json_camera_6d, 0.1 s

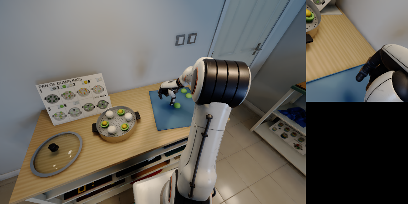R 96 -13 900, -1 72 70, -72 -49 49, 47, tips 21 19 176, 21 114 178, 8 62 105, -14 57 93, -31 55 84. Base. Camera 748, 0 -72 -70
{"arm": {"position": [0.096, -0.013, 0.900], "rotation": [-0.689, 0.498, -0.527, -0.724, -0.485, 0.489], "gripper": 0.047, "thumb": [0.021, 0.019, 0.176], "index": [0.021, 0.114, 0.178], "middle": [0.008, 0.062, 0.105], "ring": [-0.014, 0.057, 0.093], "little": [-0.031, 0.055, 0.084]}, "base": [0.000, 0.000, 0.000]}

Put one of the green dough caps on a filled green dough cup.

{"arm": {"position": [0.143, -0.026, 0.926], "rotation": [-0.750, 0.462, -0.473, -0.662, -0.527, 0.533], "gripper": 0.047, "thumb": [0.021, 0.019, 0.176], "index": [0.021, 0.114, 0.178], "middle": [0.008, 0.062, 0.105], "ring": [-0.014, 0.057, 0.094], "little": [-0.030, 0.055, 0.085]}, "base": [0.000, 0.000, 0.000]}
